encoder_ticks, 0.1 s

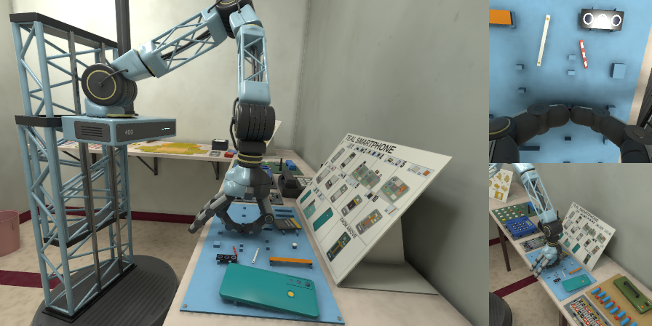R joints -20 55 -46 115 62 41 100, 610 -168 12, -4 -1 -100, -97 -23 4, 0, tips 0 -13 158, 30 121 160, 0 9 160, -30 120 161. Torso joints 531. Camera 740 -684 314, -25 94 -22, 96 27 6
1822,2679,1521,3356,2753,2518,3184,0,0,-13,158,30,121,160,0,9,160,-30,120,161,531

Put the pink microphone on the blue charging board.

1822,2678,1520,3356,2752,2519,3185,0,0,-13,157,30,116,164,0,6,159,-30,116,164,531
